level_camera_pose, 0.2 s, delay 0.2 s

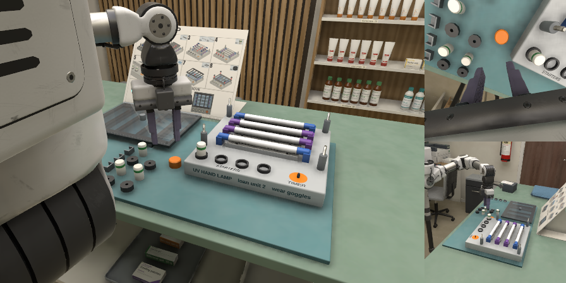R -97 284 543, 1 100 0, 95 -1 31, 37. Base. Camera 394, 0 48 88, 100 -1 0
R476571386501600500595499531037 B500500500

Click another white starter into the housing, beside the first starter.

R460579382500600500595500531036
